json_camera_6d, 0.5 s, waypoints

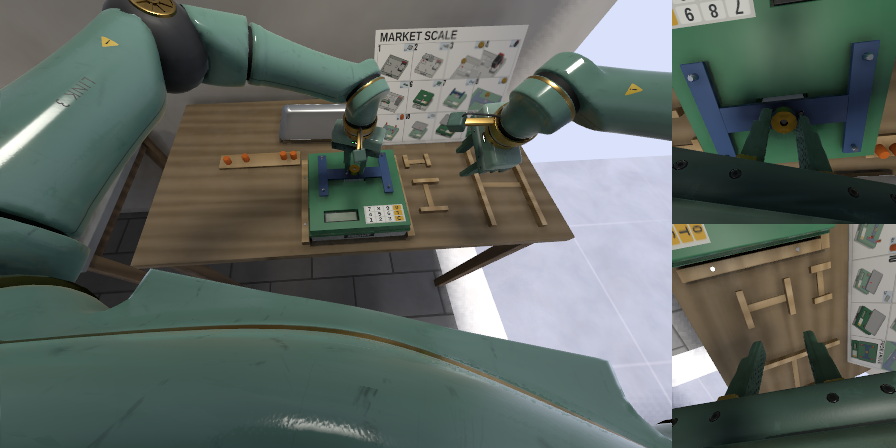R 285 -140 494, 3 12 99, -8 -99 12, 44. L 49 -149 588, 0 43 90, -96 -25 12, 28. Base. Camera 569, 0 -45 -90
{"right": {"position": [0.285, -0.140, 0.494], "rotation": [-0.996, 0.086, 0.019, -0.084, -0.989, 0.120], "gripper": 0.044}, "left": {"position": [0.049, -0.149, 0.588], "rotation": [-0.273, 0.868, -0.416, -0.962, -0.246, 0.120], "gripper": 0.028}, "base": [0.000, 0.000, 0.000]}

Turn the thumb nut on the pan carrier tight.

{"right": {"position": [0.285, -0.140, 0.495], "rotation": [-0.996, 0.086, 0.019, -0.084, -0.989, 0.120], "gripper": 0.044}, "left": {"position": [0.050, -0.149, 0.588], "rotation": [-0.355, 0.841, -0.407, -0.935, -0.321, 0.151], "gripper": 0.040}, "base": [0.000, 0.000, 0.000]}
